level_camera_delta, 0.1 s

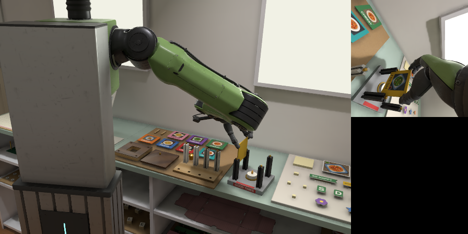R 267 515 1126, 50 80 -33, 62 -7 78, 80, tips 15 -1 125, 24 96 125, 6 93 126, -10 41 59. Base. Camera 685, 0 35 94, 100 -1 0

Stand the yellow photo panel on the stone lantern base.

R500516499503500504485t500507500i499494501m500500500r500500500 B500500500
